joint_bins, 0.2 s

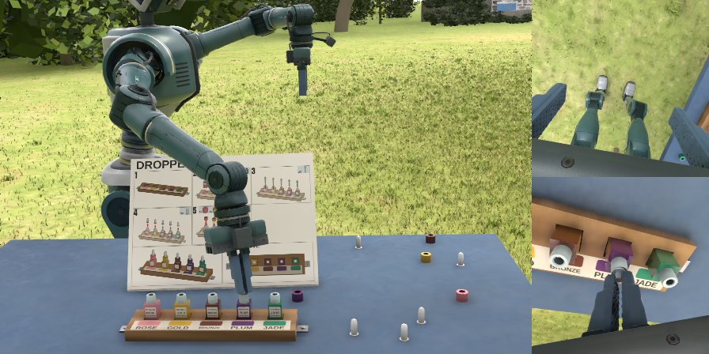R joints 47 78 -70 47 -88 54 -150, 360 -750 85, 13 -23 -96, 87 49 0, 6. L joints 108 23 -94 91 -73 92 -112, 460 62 351, 0 0 -100, 0 -100 0, 110. Torso joints 475. Base. Camera 520 -1946 612, -9 96 -25, 100 8 -4

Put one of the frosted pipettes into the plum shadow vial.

128 128 128 128 128 128 128 45 128 128 128 128 128 128 128 255 128 128 128 128
